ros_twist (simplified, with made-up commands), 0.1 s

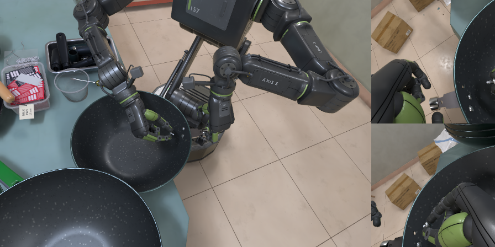R 509 108 125, -42 76 -49, 91 37 -21, 0, tips 15 36 125, 16 58 125, 6 44 68, -10 41 61, -21 40 55. L 439 186 141, -13 -31 -94, -56 -76 33, 25, tips 17 -19 107, 16 -75 108, 6 -43 74, -10 -40 66, -22 -39 60. Camera 849 244 750, -53 -15 -83, -48 86 16

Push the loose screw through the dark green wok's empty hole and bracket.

right_twist: {linear: {x: -0.023, y: 0.043, z: -0.026}, angular: {x: 0.00, y: 0.00, z: 0.00}}
right_gripper: {position: 0.000}
right_thumb: {thumb_x: 0.000, thumb_y: 0.000, thumb_z: 0.000}
right_index: {index_x: 0.000, index_y: 0.000, index_z: 0.000}
right_middle: {middle_x: 0.000, middle_y: 0.000, middle_z: 0.000}
right_ring: {ring_x: 0.000, ring_y: 0.000, ring_z: 0.000}
right_little: {little_x: 0.000, little_y: 0.000, little_z: 0.000}
left_twist: {linear: {x: -0.033, y: 0.037, z: -0.032}, angular: {x: 0.45, y: -0.29, z: -0.42}}
left_gripper: {position: 0.025}
left_thumb: {thumb_x: 0.000, thumb_y: 0.000, thumb_z: 0.000}
left_index: {index_x: 0.000, index_y: 0.000, index_z: 0.000}
left_middle: {middle_x: 0.000, middle_y: 0.000, middle_z: 0.000}
left_ring: {ring_x: 0.000, ring_y: 0.000, ring_z: 0.000}
left_little: {little_x: 0.000, little_y: 0.000, little_z: 0.000}
